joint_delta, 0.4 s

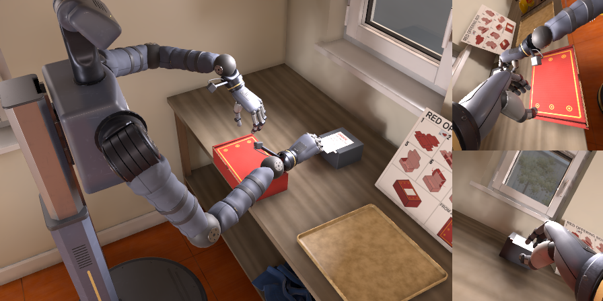R joints 21 8 -25 80 -27 -14 52, 698 -80 849, 70 27 -66, 68 1 73, 14, tips 15 26 124, 15 67 125, 6 43 74, -10 40 66, -21 39 59. L joints 67 37 -72 102 74 -64 -1, 519 61 916, -3 5 -100, -47 88 6, 44, tips 15 -17 124, 21 -76 125, 4 -76 125, -12 -77 122, -28 -78 109. Torso joints 687. Base. Camera -63 -1022 1808, 33 71 -63, 89 -45 -5

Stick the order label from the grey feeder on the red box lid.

R550467524393485555498499t500500500i500501501m500500500r500500500l500500500 L500500500500500500500499t500500500i500499500m500500500r500500500l500500500 B500500500
